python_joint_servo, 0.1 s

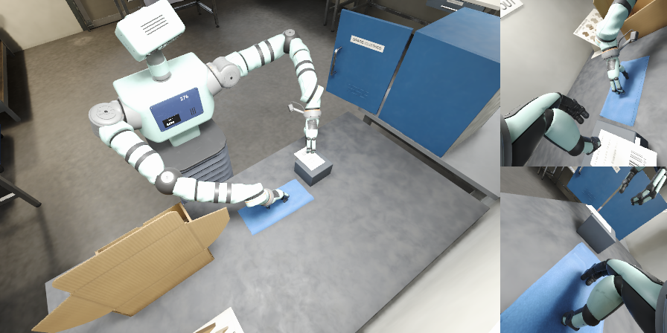R joints 76 2 -75 46 111 -52 -27, 485 167 13, 0 1 -100, 6 100 1, 59, tips 13 4 104, 18 75 105, 3 75 105. L joints 8 99 -14 116 110 -41 2, 426 370 172, 7 -5 -100, -85 52 -9, 35, tips 13 -16 104, 18 -63 105, 3 -63 105. Torso joints 296. Base. Camera 884 -138 925, -54 28 -79, 54 84 -7
right.servo_j([1.321, 0.042, -1.311, 0.803, 1.931, -0.907, -0.475])
right.gripper.move(0.059)
right.move_thumb(0.013, 0.004, 0.104)
right.move_index(0.018, 0.075, 0.105)
right.move_middle(0.003, 0.075, 0.105)
left.servo_j([0.146, 1.729, -0.249, 2.028, 1.915, -0.708, 0.041])
left.gripper.move(0.035)
left.move_thumb(0.013, -0.016, 0.104)
left.move_index(0.018, -0.063, 0.105)
left.move_middle(0.003, -0.063, 0.105)
torso.move(0.296)
base.move(0.000, 0.000, 0.000)

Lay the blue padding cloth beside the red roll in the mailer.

right.servo_j([1.321, 0.036, -1.308, 0.793, 1.933, -0.908, -0.480])
right.move_middle(0.003, 0.074, 0.105)
left.servo_j([0.148, 1.728, -0.251, 2.028, 1.914, -0.709, 0.041])
